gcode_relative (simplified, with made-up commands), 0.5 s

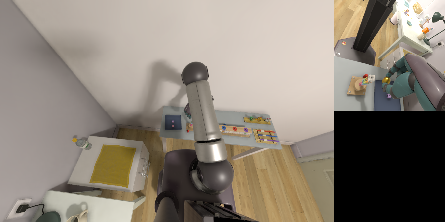R 466 21 197, 1 0 -100, -93 36 -1, 6, tips 15 31 124, 16 59 125, 7 45 63, -10 43 55, -22 42 51. Base. Head 5 59. Camera 11 161 997, 52 5 -85, 9 -100 0

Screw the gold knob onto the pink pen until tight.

G91 G1 X-1.7 Y-7.9 Z0.5 A0.2 B0.1 C2.0 S0.0
